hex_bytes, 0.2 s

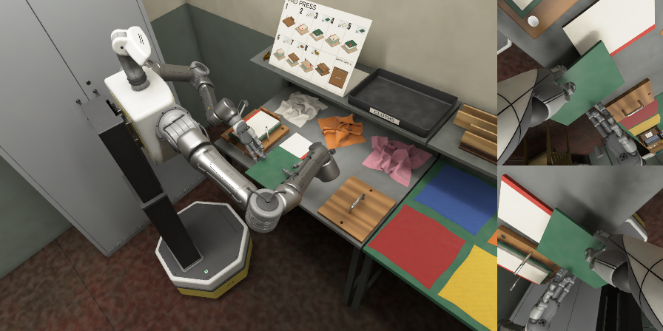R 12 1080 938, -68 -6 73, -10 100 -1, 23, tips 30 104 101, 28 159 100, 6 128 133, -18 160 100. L -85 1082 1030, 68 -6 -73, -3 -100 6, 23, tips 30 -105 101, 28 -159 100, 6 -128 133, -19 -159 102. Base. Camera 2050, -10 76 64, 99 14 0

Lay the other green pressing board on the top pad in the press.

7FD821949800800800CC18008008008008008008008008008008008007FA8246B6800800800CB7800800800800800800800800800800800800800800800
